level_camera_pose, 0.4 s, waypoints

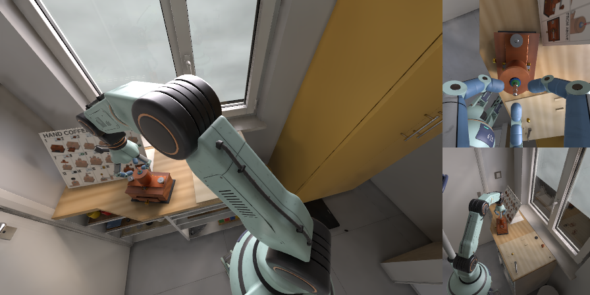R -347 522 332, 1 100 -1, 53 1 85, 40, tips 0 -29 133, 24 14 132, -24 14 132. Base. Camera 733, 0 76 65, 100 0 0
R413631333501600499553501585040t500500500i500500500m500500500 B500500500

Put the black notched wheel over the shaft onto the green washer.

R421626346501600499553501585046t500499500i502501500m498501500
